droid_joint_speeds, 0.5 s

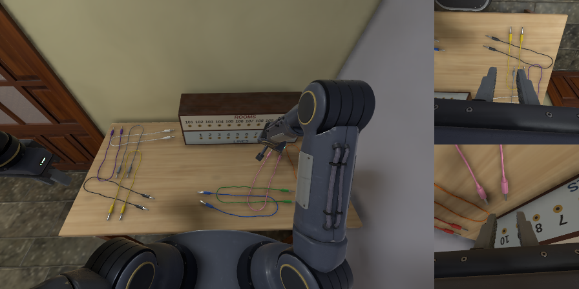R joints -21 46 -27 105 -68 19 97, 549 -256 113, 41 -28 -87, 56 83 0, 29. L joints -17 -28 -24 109 -30 89 -10, 239 390 383, 10 -1 -99, 4 100 0, 29. Torso joints 586. Base. Head 0 52. Camera 47 1 773, 61 0 -79, 0 -100 0

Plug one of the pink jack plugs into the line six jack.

[0.05, 0.36, -0.16, -0.18, -0.10, -0.24, 0.23, 0.74, 0.00, 0.00, 0.00, 0.00, 0.00, 0.00, 0.00, 0.74, 0.000, 0.000, 0.000, 0.000, 0.00, 0.00]
